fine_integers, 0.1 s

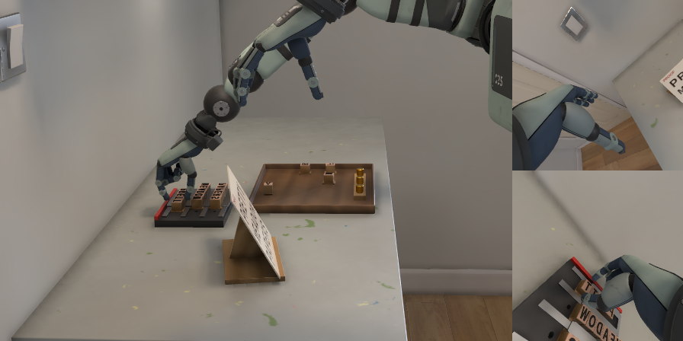R 673 -279 47, 0 -2 -100, 98 -21 0, 17, tips 13 18 104, 14 58 105, 6 37 54, -8 36 48. L 521 213 328, 0 0 -100, -100 0 0, 81, tips 13 10 103, 18 -89 104, 3 -89 105, -11 -90 102. Base. Camera 642 1304 540, -8 -96 -28, -100 9 -4
67286,-27872,4744,24394,19612,-210,1691,1272,1804,10405,1419,5813,10540,552,3696,5380,-847,3571,4767,52077,21328,32840,22205,-22204,-23,8060,1262,1028,10332,1775,-8899,10427,337,-8948,10526,-1056,-9014,10208,0,0,0

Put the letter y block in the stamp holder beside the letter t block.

65867,-28608,6209,25424,18285,-248,2573,1274,1194,10402,1320,6488,10490,552,3666,5860,-847,3366,5333,52062,21345,32843,22203,-22200,-24,8060,1260,1027,10332,1776,-8899,10427,337,-8948,10526,-1057,-9014,10208,3,4,2
